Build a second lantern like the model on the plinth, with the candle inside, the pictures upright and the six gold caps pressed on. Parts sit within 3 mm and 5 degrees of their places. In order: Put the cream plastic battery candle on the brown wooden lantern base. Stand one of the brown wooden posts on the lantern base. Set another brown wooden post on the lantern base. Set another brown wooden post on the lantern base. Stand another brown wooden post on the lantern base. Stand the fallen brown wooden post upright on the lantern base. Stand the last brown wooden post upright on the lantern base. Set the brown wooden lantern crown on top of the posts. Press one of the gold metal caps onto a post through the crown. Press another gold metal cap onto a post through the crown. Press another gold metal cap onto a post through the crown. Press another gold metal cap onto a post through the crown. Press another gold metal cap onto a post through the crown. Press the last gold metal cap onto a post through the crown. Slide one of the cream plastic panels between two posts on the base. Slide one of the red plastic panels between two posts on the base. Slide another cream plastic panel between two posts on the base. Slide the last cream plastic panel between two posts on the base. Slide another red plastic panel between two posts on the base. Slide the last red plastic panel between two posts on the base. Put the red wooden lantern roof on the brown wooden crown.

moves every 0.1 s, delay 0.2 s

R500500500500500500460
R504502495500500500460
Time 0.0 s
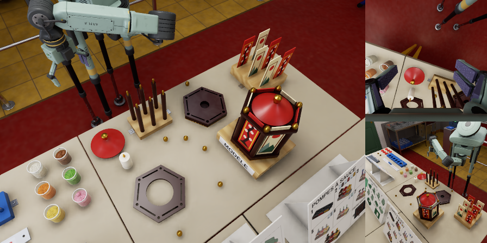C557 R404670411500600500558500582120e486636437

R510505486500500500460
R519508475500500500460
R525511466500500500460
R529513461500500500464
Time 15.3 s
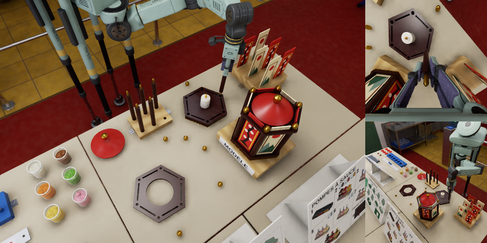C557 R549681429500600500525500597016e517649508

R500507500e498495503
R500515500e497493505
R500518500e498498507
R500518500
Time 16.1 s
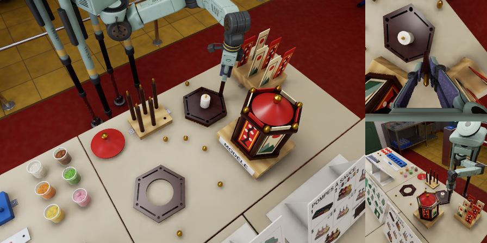C557 R549688429500600500525500597016e517649511

hold
hold
hold
hold
hold
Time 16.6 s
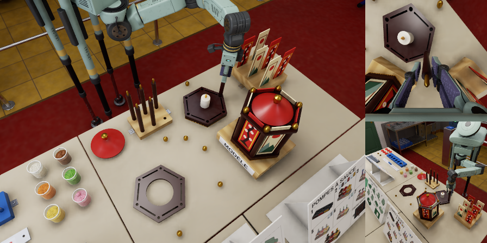C557 R549689429500600500525500597030e517649511

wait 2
R500488500
R500475500
R500460499
R497452499
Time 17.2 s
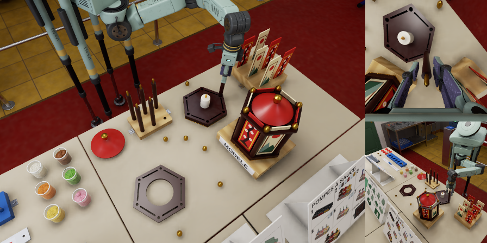C557 R549687429500600500525500597033e517648511

R484457496
R469471493
R456486490
R449496488
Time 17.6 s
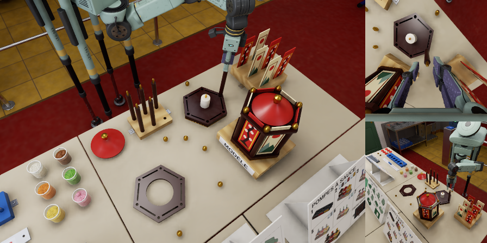C557 R547670428500600500525500597033e514640507

R447501488
R445501487500499501500
R446501487
R446501487e495489493
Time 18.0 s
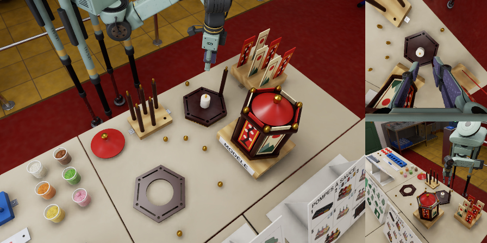C557 R527666424501600500525500597033e512636508

R447502488e496490490
R446501488e502501483
R446501487e503503478
R446503487e500499477
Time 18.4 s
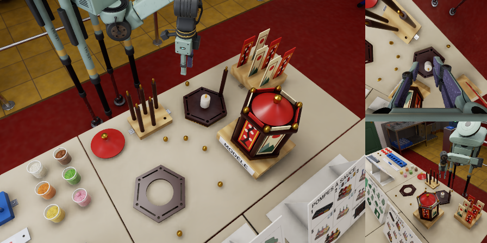C557 R504667419501600500525500597033e510632505

R452508489e503504475
R462514491e506511478
R478522494e506513486
R492528498
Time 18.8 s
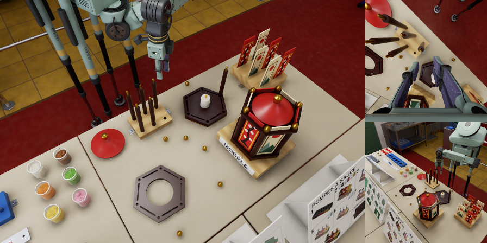C557 R483668414501600500525500597033e511632496

R499529500
R500530500
R500528500
R500524500
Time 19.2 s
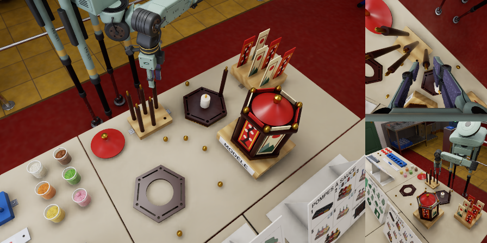C557 R477678412500600500524500597033e514638492

R500514500
hold
hold
hold
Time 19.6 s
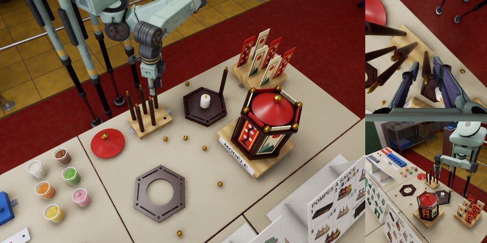C557 R477688412500600500525500597033e516642493

R501500500500500499467
hold
R500500500500500500500
hold
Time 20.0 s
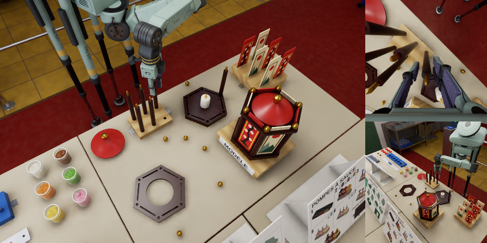C557 R477688412501600500525500597030e515642493

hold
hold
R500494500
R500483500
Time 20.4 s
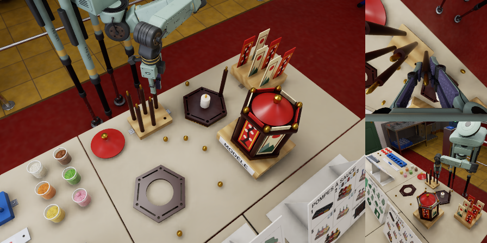C557 R477688412500600500525500597016e515642493

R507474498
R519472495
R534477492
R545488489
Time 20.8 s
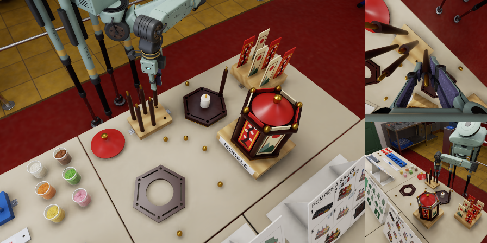C557 R479681412500600500525500597017e515640493

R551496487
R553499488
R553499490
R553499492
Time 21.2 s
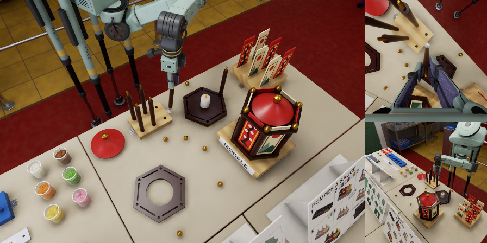C557 R498676407499600500525500597016e515641492

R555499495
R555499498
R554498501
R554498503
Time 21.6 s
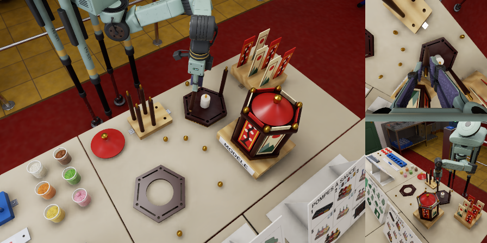C557 R520675404499600500525500597016e516644490

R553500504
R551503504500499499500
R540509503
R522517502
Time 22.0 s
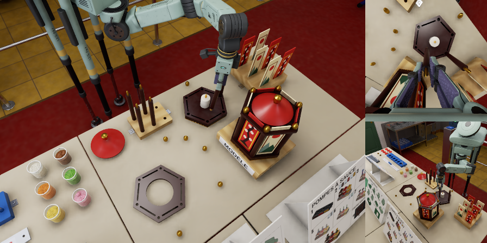C557 R542675406499600500524500597016e516645487

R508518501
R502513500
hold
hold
